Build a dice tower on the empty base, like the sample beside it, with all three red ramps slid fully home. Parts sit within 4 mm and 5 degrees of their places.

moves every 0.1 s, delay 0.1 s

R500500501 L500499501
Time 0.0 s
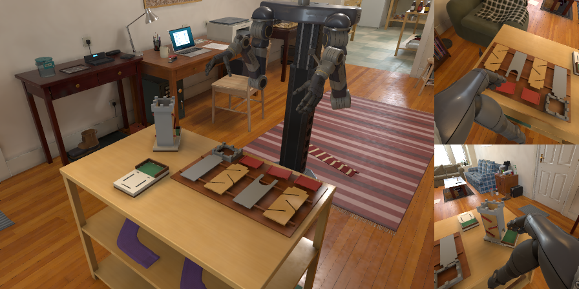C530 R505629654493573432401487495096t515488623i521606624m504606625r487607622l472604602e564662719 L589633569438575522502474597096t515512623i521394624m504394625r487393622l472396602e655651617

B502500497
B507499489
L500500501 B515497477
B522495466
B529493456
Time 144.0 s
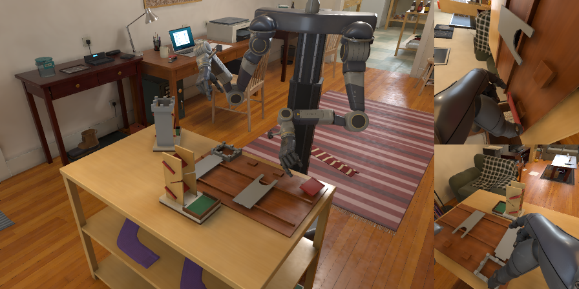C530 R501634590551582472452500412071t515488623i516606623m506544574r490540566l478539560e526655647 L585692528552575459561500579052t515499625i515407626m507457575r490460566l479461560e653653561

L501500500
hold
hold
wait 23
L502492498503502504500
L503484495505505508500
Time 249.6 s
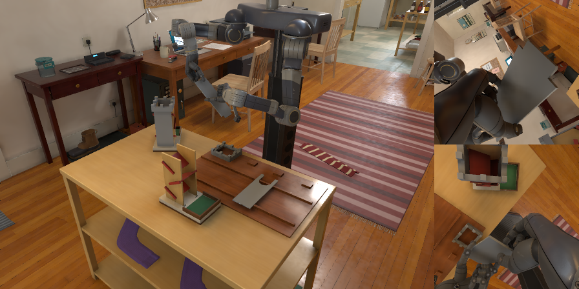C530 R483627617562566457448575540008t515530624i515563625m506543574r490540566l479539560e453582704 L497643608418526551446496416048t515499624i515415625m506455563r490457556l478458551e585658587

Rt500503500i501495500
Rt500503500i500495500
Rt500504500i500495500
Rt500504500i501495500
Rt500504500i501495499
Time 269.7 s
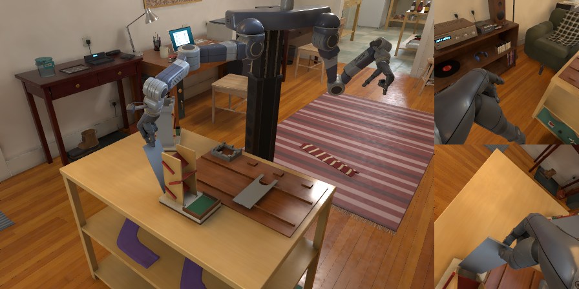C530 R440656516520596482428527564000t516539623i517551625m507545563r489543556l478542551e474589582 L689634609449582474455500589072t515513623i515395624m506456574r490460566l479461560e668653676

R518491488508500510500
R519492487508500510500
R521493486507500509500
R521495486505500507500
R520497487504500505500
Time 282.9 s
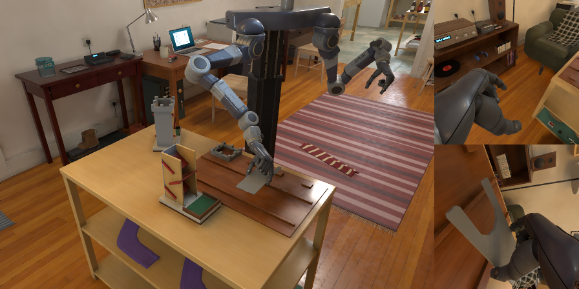C530 R547685504470579446583494445051t515502625i515591626m506545563r490543556l478542551e482602573 L689634609449582474455500589039t515490624i515415625m506456574r490460566l479461560e668653676

R550489519486486501500e509528501 Lt500490500i500512500
R550490519486486501500e513527498 Lt500491500i500512500
R550490519486487501500e514527497 L499500498t500497500i500506500
R550490519486487500500e518526495 L496498484504500499500t500497500i500504500
R549490519486486500500e520522493 L492495468508501497500t500498499i500504499
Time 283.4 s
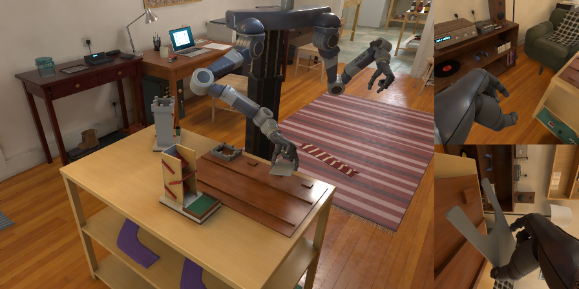C530 R575678514485561422594485470051t515502625i515591626m506545563r490543556l478542551e489617572 L689634608449582475455499589019t515477625i515430626m506456574r490460566l479461560e670652675

R549491519486486501500e522520492 L489493456511502495500t501492498i501510498m500500498r500499498l500500498e545475489
R549491518486486501500e525519490 L487493449512501495500t500498500i500503500m499500500r500499500l500500499e553466482
R549491518486486501500e527517489 L486493447512501495500t500494499i500505499m500500499r500500499l500500499e551462468
R549491518486486501500e528514489 L486493446512501495500t499502501i499495501m500500501r500500501l500500501e542461453
R548490518486486500500e530512489 L486493446512501495500e533460444
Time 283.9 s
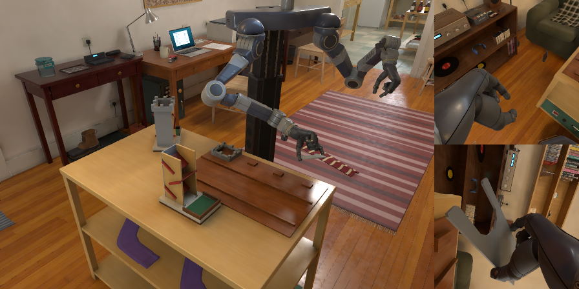C530 R604672523507538408599483500051t515502625i515591626m506545563r490543556l478542551e503626567 L683631582455589496457483589009t515471623i516437625m506457573r490460565l479461559e696634660

R548490518486486500500e531509488 L485493446512501495500r500500501e523459440
R548490518486487500500e533507488 L485493446512501495500t500502500
R548490518487487501500 L486493446512501495500
R548490517487486501500 L486494446512501495500
R548490517486486501500 L486494447512501495500
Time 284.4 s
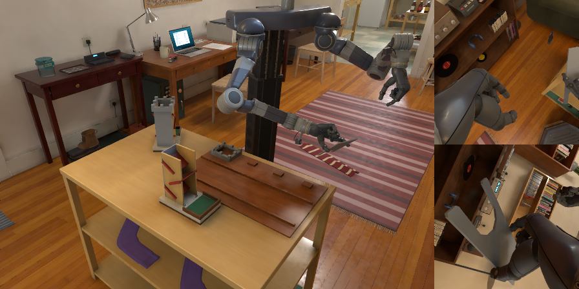C530 R632666532530514406595488529051t516502625i515591626m506545563r490543556l478542551e522630561 L677627553464591519457466584015t515475624i515432626m506456574r490460566l478461559e701611626

R546491516487487500500 L487494449512502495500
R543491515488487500500 L487495451512501495500
R536492513489489500500e533491490 L486501458510501495500
R528493510491491501500 L486508468509501496500
R517495506495495500500 L488515486506501498500
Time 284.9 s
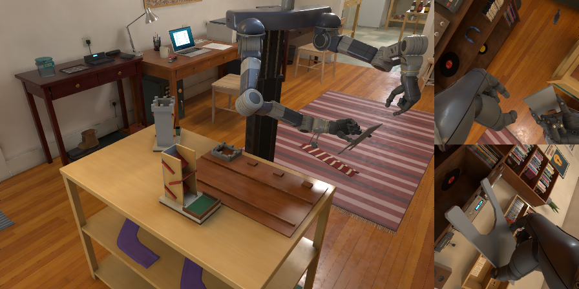C530 R656662540551493414586498551051t516502625i515591626m506545563r490543556l478542551e540628556 L670626527473588539456452576016t515475624i515432626m506456574r490460566l478461559e683594599

R506497503498498500500 L491519502502500499500
L495515508
hold
hold
hold
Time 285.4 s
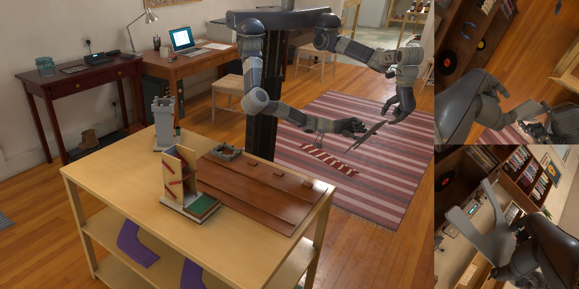C530 R659660542554491416584500554051t516502625i515591626m506545563r490543556l478542551e541627556 L667632527474587543455450574016t515475624i515432626m506456574r490460566l478461559e682597599

hold
hold
R499499501
hold
hold
R499500501 L498506506e504503504
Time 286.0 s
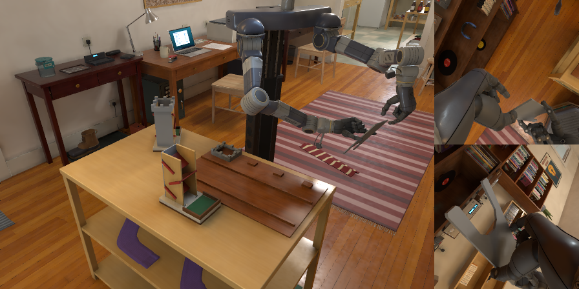C530 R659661541554491416584500554051t516502625i515591626m506545563r490543556l478542551e541627556 L667632527474587543455450574016t515475624i515432626m506456574r490460566l478461559e682597599

L496512511499501499500
L495514512
L495514510
R499499501 L495513508
Rt503530498i501471498 L496511507
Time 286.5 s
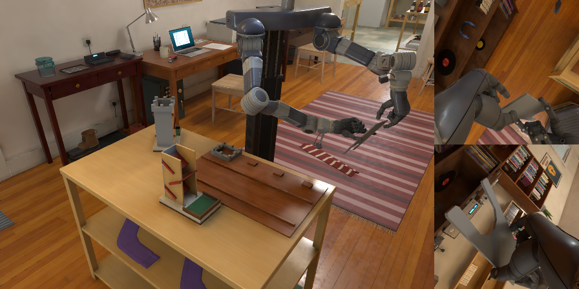C530 R659661541554491416584500554051t516502625i515591626m506545563r490543556l478542551e541627556 L665640531475587542455451575016t515475624i515432626m506456574r490460566l478461559e686603603

L497507504
hold
L499499501
Rt500530498 Lt500496500i500505500
Lt500495500
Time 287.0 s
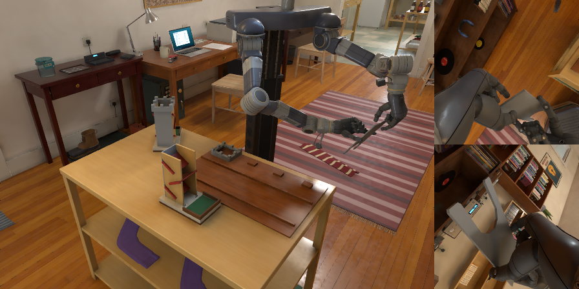C530 R658661541554491416584500554051t518502625i514591626m506545563r490543556l478542551e541627556 L664642532475587542455451575014t515474624i515433626m506456574r490460566l478461559e686605604

Lt500495500i500506500
Lt500496500i500506500
Rt498530498 Lt500496500i501506500
Lt500496500i501506500
Lt500496500i501506500
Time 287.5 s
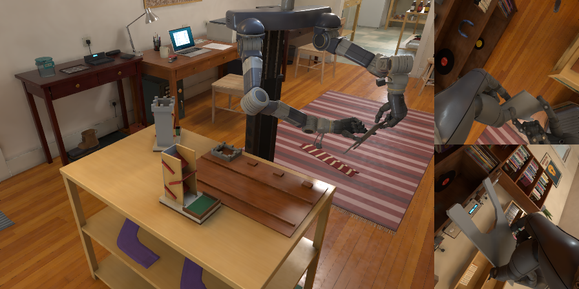C530 R658661541554491416584500554051t515502625i514591626m506545563r490543556l478542551e541627556 L664642532475587542455451575001t515466624i516444626m506456574r490460566l478461559e686605604

Lt500496500i501506500
Lt500496500i501505499
Lt500496500i500503499
Lt500495498i500507498
Lt502485494i503517493m500500497r500500498l500500498
Lt503476489i505527487r500500497l501500497
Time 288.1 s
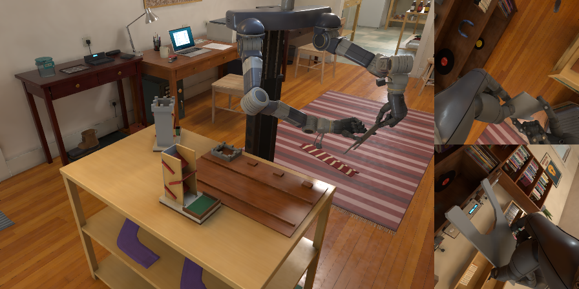C530 R658661541554491416584500554051t515502625i514591626m506545563r490543556l478542551e541627556 L664642532475587542455451575000t515463624i516448626m506456574r490460566l478461559e686605604

Lt503473488i505527486m500500497r500500497
Lm500500497r500500497l501499497
Li505527486m500500497r500500497
Lm500500497r500500497l500500498
Lm500500497r500500497l500500498
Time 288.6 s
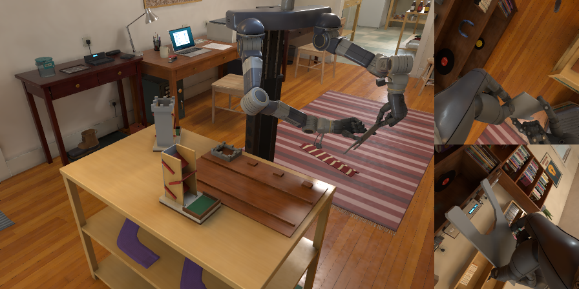C530 R658661541553491416584500554051t515502625i514591626m506545563r490543556l478542551e541627556 L664642532475587542455451575000t515462624i517450625m506456569r490460561l479460555e686605604

hold
Rt501522500i502478500 Lm500500497r500499497l500499498
Rt500507501i500492501
Rt500499500i500501500
Rt500499500i499502500 Lm500499498r499499499l500499499
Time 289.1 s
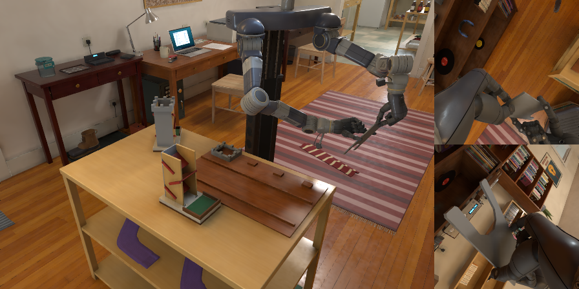C530 R658661541553491416584500554053t515500625i515592626m506545563r490543556l478542551e541627556 L664642532475587542455451575000t515462624i517450625m506456564r490459557l478459552e686605604

Rt500498500i500503500
Rt500497500i500503500
Rt501492499i501508499m500499505r500498504l500499504 Lt504473488r500498499
Rm500498507r500499503l500499503
Rm500498507r500498506l501498506
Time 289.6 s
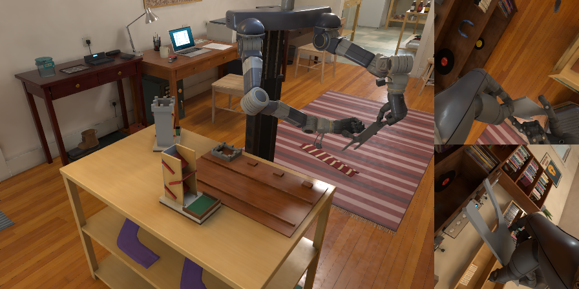C530 R658661541554491416584500554063t515494624i515601625m506544566r490542558l478541553e541627556 L664642532475587542455451575000t514462624i517450625m506455563r490457556l478458551e686605604

Rt500498500m500500506r500499504l501499503
Rm500501504l500500503
Rm500501503r500500502l500500502
Rr500500502
Rr500500502
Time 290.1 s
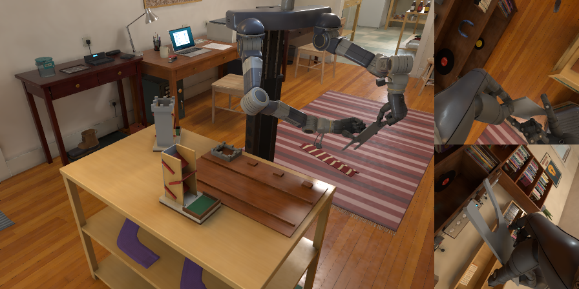C530 R658661541554491416584500554067t515491624i515603625m506544574r490540564l478539558e541627556 L664642532475587542455451575000t514462624i517450625m506455563r490457556l478458551e686605604

Rr500500502l501500501 Lt506473488i505526486
Rr500500502
hold
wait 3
R498499503
R493500511
